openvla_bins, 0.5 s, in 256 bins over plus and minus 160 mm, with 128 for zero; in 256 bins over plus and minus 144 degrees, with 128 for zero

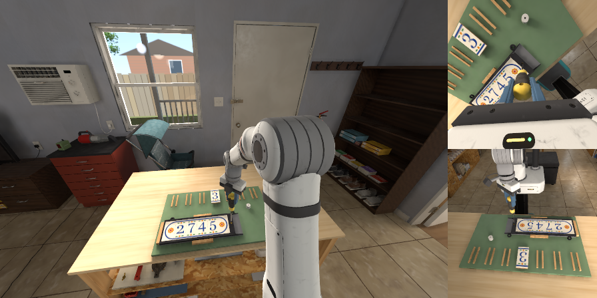R 39 237 704, 0 88 47, 82 27 -50, 31. Camera 749, 0 -88 -48

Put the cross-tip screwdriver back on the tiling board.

128 122 125 128 128 128 52
